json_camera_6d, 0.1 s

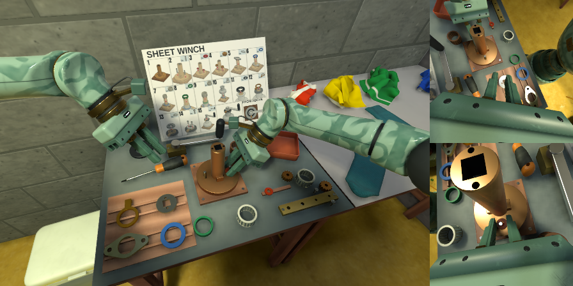R 42 74 590, -55 69 47, -28 -69 67, 22. L -128 24 455, 56 68 48, -27 69 -67, 17. Base. Head 6 46. Camera 1295, 0 -70 -72
{"right": {"position": [0.042, 0.074, 0.590], "rotation": [-0.788, -0.236, -0.569, -0.280, -0.686, 0.672], "gripper": 0.022}, "left": {"position": [-0.128, 0.024, 0.455], "rotation": [0.786, -0.244, -0.568, -0.271, 0.689, -0.672], "gripper": 0.017}, "base": [0.000, 0.000, 0.000], "head": [0.100, 0.797]}

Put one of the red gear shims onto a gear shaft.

{"right": {"position": [0.042, 0.074, 0.591], "rotation": [-0.789, -0.236, -0.568, -0.279, -0.686, 0.672], "gripper": 0.016}, "left": {"position": [-0.128, 0.023, 0.455], "rotation": [0.786, -0.244, -0.568, -0.271, 0.689, -0.672], "gripper": 0.017}, "base": [0.000, 0.000, 0.000], "head": [0.102, 0.797]}
